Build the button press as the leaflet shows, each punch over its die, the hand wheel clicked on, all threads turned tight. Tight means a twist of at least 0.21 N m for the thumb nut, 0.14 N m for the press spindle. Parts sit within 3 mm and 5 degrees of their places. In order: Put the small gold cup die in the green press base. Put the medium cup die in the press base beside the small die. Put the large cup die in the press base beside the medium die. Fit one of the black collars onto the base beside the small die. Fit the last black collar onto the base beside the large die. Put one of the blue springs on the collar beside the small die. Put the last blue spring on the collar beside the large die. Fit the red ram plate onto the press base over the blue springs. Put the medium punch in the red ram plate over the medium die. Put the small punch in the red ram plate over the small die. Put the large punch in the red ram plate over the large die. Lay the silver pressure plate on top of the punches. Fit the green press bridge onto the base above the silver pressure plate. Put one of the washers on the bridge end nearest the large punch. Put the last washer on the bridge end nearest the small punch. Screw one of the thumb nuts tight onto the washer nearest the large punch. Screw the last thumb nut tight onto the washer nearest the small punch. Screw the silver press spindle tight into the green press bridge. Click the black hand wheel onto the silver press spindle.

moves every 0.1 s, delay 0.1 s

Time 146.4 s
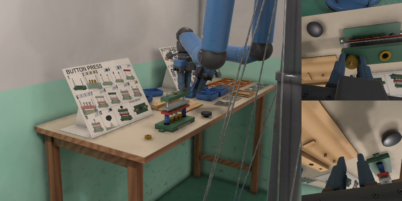C515 R555607693461586468563500422025e618547642 L537592647500600500415500447026e555545571

hold
hold
hold
hold
hold
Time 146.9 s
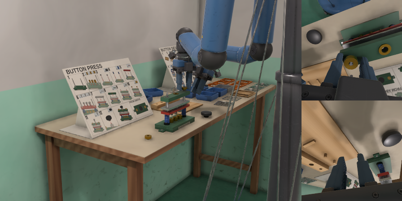C515 R555607693461586468563500422025e618547642 L537592647500600500410500456036e555545571

hold
hold
L500499500500475500500
L500500500500450500500
L500500500500443500500
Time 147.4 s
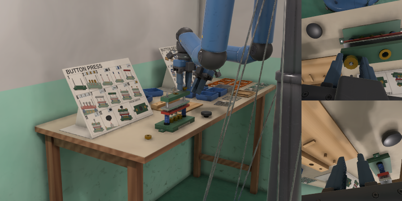C515 R555607693461586468563500422025e618547642 L537592647500600500425500434036e555545571

L500500500500443500500
L500500500500442501500
L500500500500442500500
L500499500500442500500
L500499500500442500500
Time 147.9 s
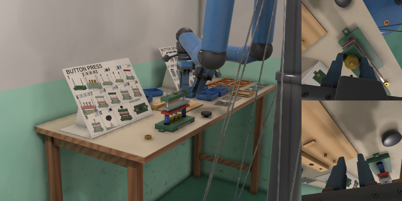C515 R555607693461586468563500422025e618547642 L537592647500600500526500403036e555545570

L500500500500442500500
L500500499500442500500
L500500500500442500500
L501500500500442500500
L501500500500442500500
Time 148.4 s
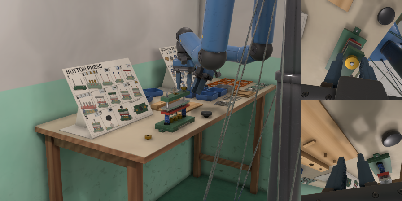C515 R555607693461586468563500422025e618547642 L537592647500600500598500482036e555545570

L500500500500442500500
L500500500500443500500
L500499500500443500500
L500499500500442500500
L500500500500442500500
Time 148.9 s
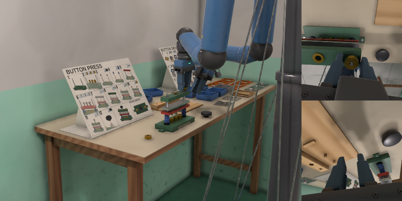C515 R555607693461586468563500422025e618547642 L537592647500600500560500580036e555545571

L500500499500442500500
L500500500500442500500
L500500500500442500500
L500499500501442500500
L500499500501442500500
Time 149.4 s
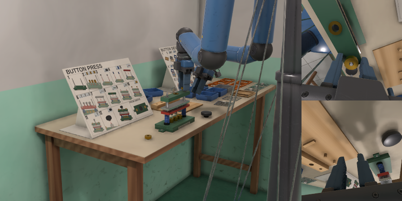C515 R555607693461586468563500422025e618547642 L537592647500600500454500589036e554545571

L500500500500442500500
L500500500500442500500
L500500500500446500480
L500500499500467500500
L500500499500488500500
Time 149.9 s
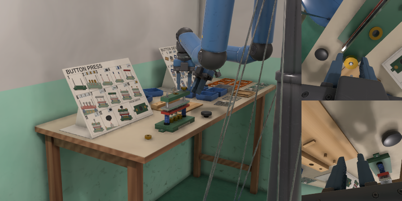C515 R555607693461586468563500422025e618547642 L537592647500600500400500505036e555545570

hold
hold
hold
hold
hold
L500500500500525500500
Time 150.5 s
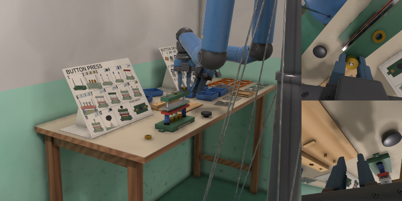C515 R555607693461586468563500422025e618547642 L537592647500600500400500500026e555545570

L499500500500550501500
L500500500500557501500
L500500500500557500500
L500500500500558500500
L500500500500556500500
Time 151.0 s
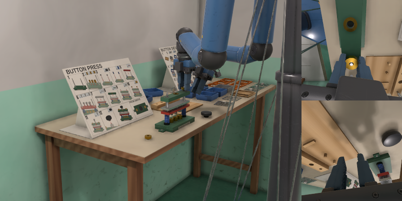C515 R555607693461586468563500422025e618547642 L537592647500600500440500580025e555545570

L500500500500541500500
L500500500500527500500
L500500500500521500500
L500500500500519500500
L500500500500519500500
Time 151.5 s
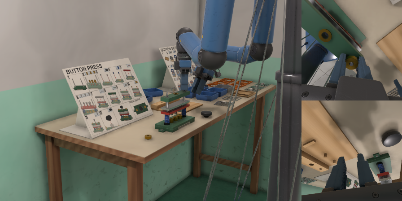C515 R555607693461586468563500422025e618547642 L537592647500600500501500600025e555545571

L500500500500522500500
L500500500500535500500
L500500500500550500500
L500500499500557500500
L500500499500558500500
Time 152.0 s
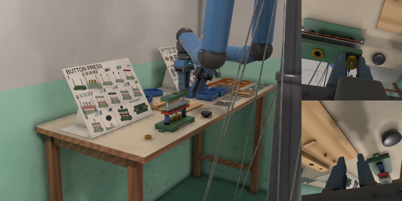C515 R555607693461586468563500422025e618547642 L537592648500600500565500576025e555545571

L500500499500557500500
L500500499500555500500
L500500499500542500500
L500500499500527500500
L499500499500520500500
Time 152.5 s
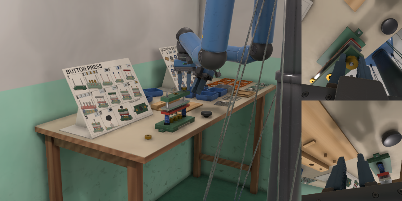C515 R555607693461586468563500422025e618547642 L537592648500600500600500492025e555545570

L499500499500519500500
L499500499500519500500
L499500499500521500500
L499500499500535500500
L499500499500550500500
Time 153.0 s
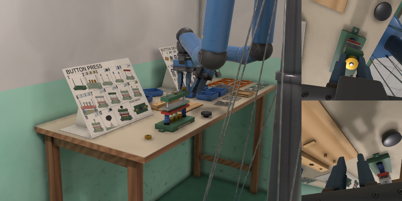C515 R555607693461586468563500422025e618547642 L537592648500600500587500452025e555545570

L499500499500557500500
L499500499500558500500
L499500499500558500500
L499500499499555500500
L499500500499541500500
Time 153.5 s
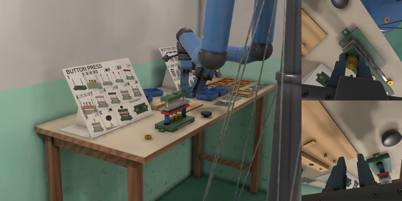C515 R555607693461586468563500422025e618547642 L537592647500600500498500400025e555545570

L499500500500526500500
L499500500500520500500
L499500500500519500500
L499500500500519500500
L499500500500522500500
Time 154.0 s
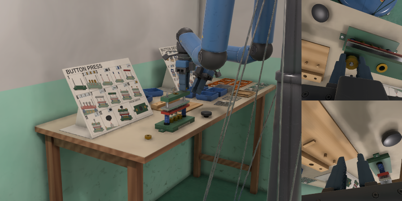C515 R555607693461586468563500422025e618547642 L537592647500600500450500413025e555545570

L499500500500536500500
L499500500500546500511
L499500500500532500500
L499500500500512500500
hold
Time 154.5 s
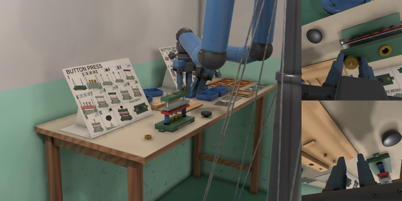C515 R555607693461586468563500422025e618547642 L537592647500600500411500455036e555545570

hold
hold
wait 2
L500499500500476500500
L500499500500451500500
L500500500500443500500
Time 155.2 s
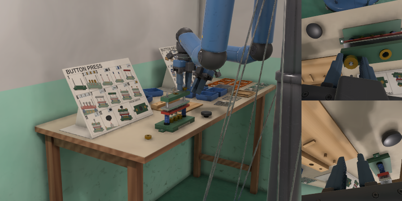C515 R555607693461586468563500422025e618547642 L537592647500600500425500434036e555545570

L500500500500442500500
L500500500500442500500
L500500500500442500500
L500500499499442500500
L500500499499442500500
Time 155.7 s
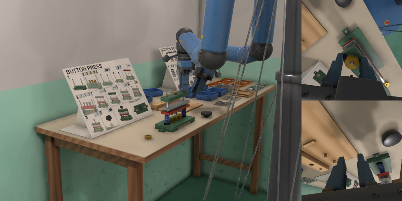C515 R555607693461586468563500422025e618547642 L537592647500600500526500404036e555545570

L500499500500442500500
L501499500500442500500
L501500500500442500500
L500500500500443500500
L500500500500443500500
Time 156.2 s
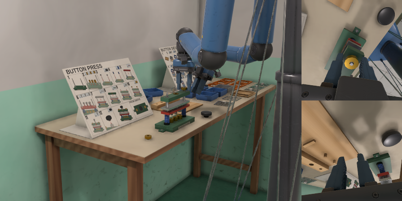C515 R555607693461586468563500422025e618547642 L537592647500600500598500482036e555545570

L500500500500442500500
L500500500500442500500
L500500500500442500500
L500499500500442500500
L500499500500442500500
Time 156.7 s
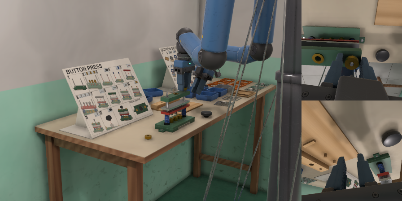C515 R555607693461586468563500422025e618547642 L537592647500600500560500580036e555545570

L500500500500442500500
L500500500500442500500
L500500500500442500500
L500500500500442500500
L500500500500442500500
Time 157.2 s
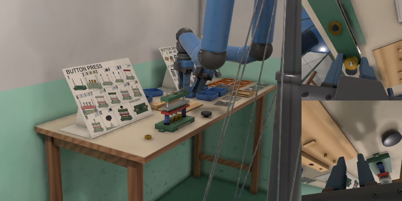C515 R555607693461586468563500422025e618547642 L537592647500600500454500589036e555545571

L500499500500442500500
L500499499500442500500
L500500499500446501481
L500500500500466501500
L501500500500488500500
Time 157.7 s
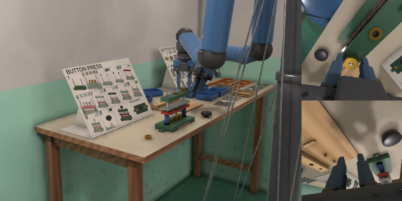C515 R555607693461586468563500422025e618547642 L537592647500600500400500505036e555545570

hold
L500500500
hold
hold
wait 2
L499500500500525500500
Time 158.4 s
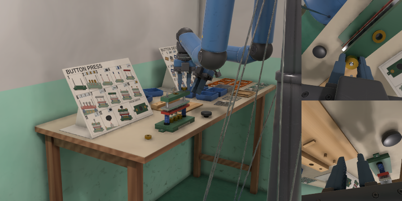C515 R555607693461586468563500422025e618547642 L537592647500600500400500500027e555545571

L499500500500550500500
L499500500500557500500
L499500500500558500500
L499500500500558500500
L500500500500558500500
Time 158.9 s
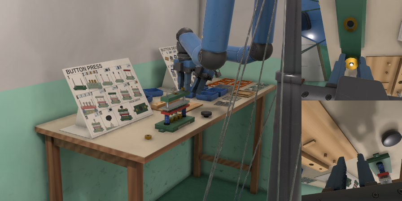C515 R555607693461586468563500422025e618547642 L537592647500600500432500573027e555545570

L500500500500558500500
L500500500500558500500
L499500500500558500500
L499500500500558500500
L499500500500558500500
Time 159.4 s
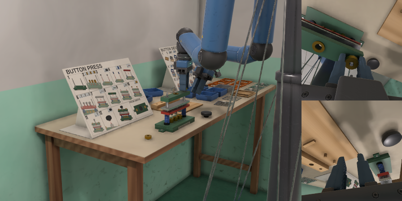C515 R555607693461586468563500422025e618547642 L537592647500600500546500589027e555545570

L499500499500558500500
L499500499500558500500
L499500499500558500500
L499500499500558500500
L499500499500558500500
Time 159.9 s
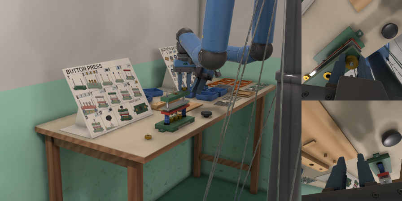C515 R555607693461586468563500422025e618547642 L537593647500600500600500497027e555545570

L499500499500558500500
L499500499500558500500
L499500499500558500500
L499500499500558501500
L499500500500558501500
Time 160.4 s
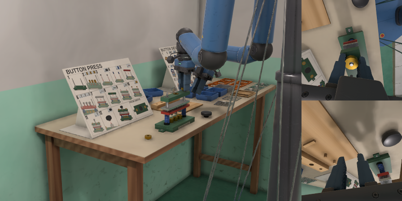C515 R555607693461586468563500422025e618547642 L537593647500600500541500409027e555545570

L499500500500558500500
L499500500500558500500
L499500500500558500500
L499500500500558500500
L499500500500554500510
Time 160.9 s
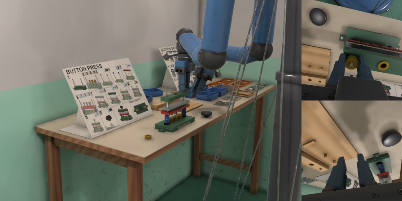C515 R555607693461586468563500422025e618547642 L537593647500600500436500423027e555545570

L499500500500533500509
L499500500500512500500
hold
hold
hold
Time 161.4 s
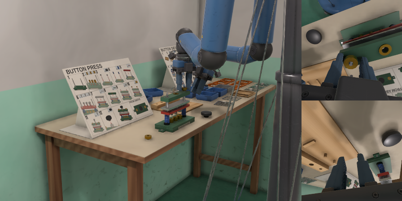C515 R555607693461586468563500422025e618547642 L537593647500600500410500456036e554545571

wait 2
L500499500500476500500
L500500500500451500500
L500500500500442500500
L500500499500442501500
L500499499500442501500
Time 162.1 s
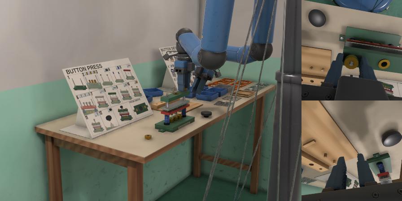C515 R555607693461586468563500422025e618547642 L537593648500600500451500413036e554545571

L501500500500442500500
L500500500500442500500
L500500500500442500500
L500499500500442500500
L500500500500442500500
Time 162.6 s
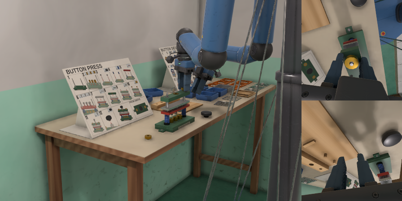C515 R555607693461586468563500422025e618547642 L537593647500600500557500418036e555545570

L500500500500443500500
L500500500500442500500
L500499500500442500500
L500499500500442500500
L500500500500442500500
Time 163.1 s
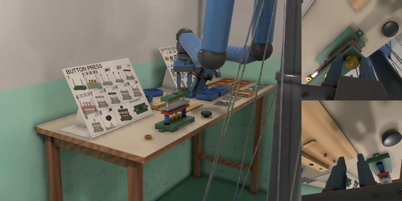C515 R555607693461586468563500422025e618547642 L537593647500600500599500515036e555545570

L500500500500442500500
L500500500500442500500
L500500499500442500500
L500500499500442500500
L501499500500442500500
